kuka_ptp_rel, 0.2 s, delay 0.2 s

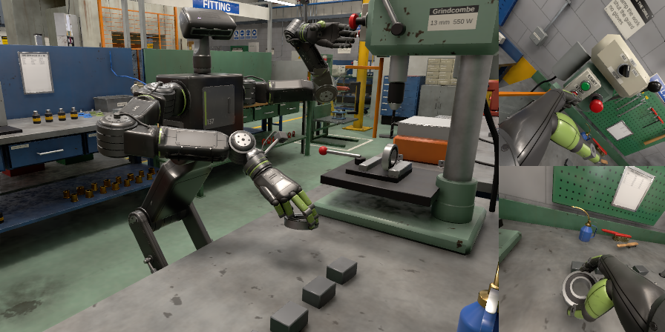R joints 74 59 -83 104 -145 53 -85, 596 -265 91, 32 30 -90, 89 -43 17, 71, tips 15 5 125, 23 89 125, 7 92 125, -10 42 56, -22 42 51. L joints 90 40 -36 124 -131 85 -43, 472 93 534, 53 -84 -8, -84 -54 7, 96, tips 15 12 123, 21 -106 124, 4 -106 125, -13 -107 122, -28 -104 102. Torso joints 424. Camera 1001 -984 447, -59 76 -27, 79 62 0

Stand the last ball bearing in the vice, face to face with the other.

R: PTP_REL {A1 1.70, A2 -0.23, A3 -0.65, A4 1.35, A5 -1.95, A6 -0.88, A7 -5.34}
R: GRIP(55.9)
